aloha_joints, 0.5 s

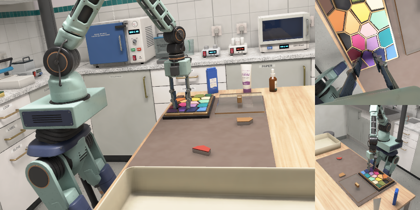R joints -11 32 26 116 -23 37 -32, 396 235 64, 0 0 -100, 99 -11 0, 43. Torso joints 417. Base. Camera 683 -1064 447, -28 92 -27, 96 25 -12
[-0.192, 0.556, 0.456, 2.022, -0.393, 0.645, -0.556, 0.31, 0.417, 0.000, 0.000, 0.000]

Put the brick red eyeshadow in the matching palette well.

[-0.188, 0.548, 0.461, 2.022, -0.389, 0.652, -0.559, 0.34, 0.417, 0.000, 0.000, 0.000]
